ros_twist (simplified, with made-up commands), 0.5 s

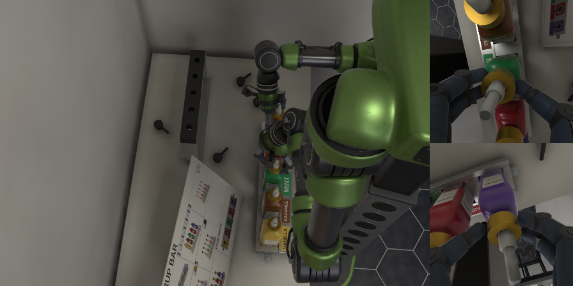R 218 -119 188, -27 -10 -96, 0 -99 11, 39, tips 0 -28 145, 12 28 147, -12 29 147. L 183 50 189, -15 17 -97, 99 -4 -16, 30, tips 0 23 144, 12 -24 146, -12 -24 146. Base. Camera 176 617 1548, 13 -39 -91, -96 -29 -1

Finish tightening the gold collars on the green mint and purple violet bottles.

right_twist: {linear: {x: -0.002, y: 0.002, z: 0.001}, angular: {x: 0.02, y: 0.01, z: 0.89}}
right_gripper: {position: 0.041}
right_thumb: {thumb_x: 0.000, thumb_y: -0.002, thumb_z: 0.000}
right_index: {index_x: 0.000, index_y: 0.003, index_z: 0.000}
right_middle: {middle_x: 0.000, middle_y: 0.000, middle_z: 0.000}
left_twist: {linear: {x: 0.000, y: -0.004, z: -0.001}, angular: {x: 0.00, y: -0.01, z: -1.45}}
left_gripper: {position: 0.015}
left_thumb: {thumb_x: 0.000, thumb_y: -0.001, thumb_z: 0.000}
left_index: {index_x: 0.000, index_y: 0.002, index_z: 0.000}
left_middle: {middle_x: 0.000, middle_y: 0.001, middle_z: 0.000}
cmd_vel: {linear: {x: 0.000, y: 0.000}, angular: {z: 0.000}}
